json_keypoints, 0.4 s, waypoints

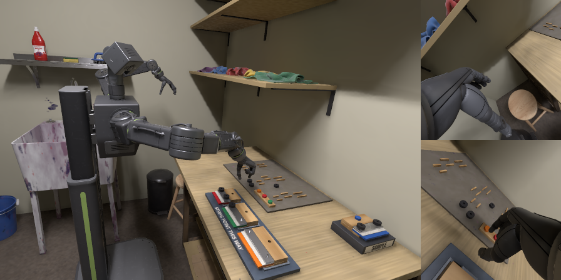R 549 -310 101, -1 0 -100, 100 -1 -1, 22, tips 13 16 104, 13 64 105, 5 37 63, -9 34 55, -19 34 49. L 378 448 372, 0 0 -100, -100 0 0, 81, tips 13 10 103, 18 -89 104, 3 -90 105, -11 -90 102, -24 -88 86. Base. Camera 27 -1065 559, 39 87 -31, 92 -40 6
{"right": {"points": [549.6, -309.5, 220.6, 528.0, -309.8, 100.7, 569.8, -310.1, 100.5], "thumb": [12.6, 15.6, 104.3], "index": [12.5, 63.5, 104.9], "middle": [4.9, 36.6, 62.5], "ring": [-8.6, 34.1, 55.4], "little": [-18.5, 33.9, 49.1]}, "left": {"points": [378.6, 448.5, 492.3, 328.1, 448.4, 372.4, 428.7, 448.4, 372.2], "thumb": [12.6, 10.4, 103.3], "index": [17.7, -89.1, 104.2], "middle": [3.4, -89.6, 105.2], "ring": [-10.5, -90.1, 102.1], "little": [-23.6, -87.9, 85.7]}, "base": [0.0, 0.0, 0.000]}

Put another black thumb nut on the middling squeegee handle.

{"right": {"points": [632.3, -229.8, 202.1, 612.0, -233.7, 82.0, 653.1, -226.2, 82.1], "thumb": [12.3, 15.0, 104.3], "index": [12.4, 63.5, 104.9], "middle": [4.8, 36.7, 62.7], "ring": [-8.6, 34.2, 54.7], "little": [-18.4, 33.9, 49.1]}, "left": {"points": [378.7, 448.8, 492.2, 328.2, 448.7, 372.3, 428.8, 448.6, 372.2]}}
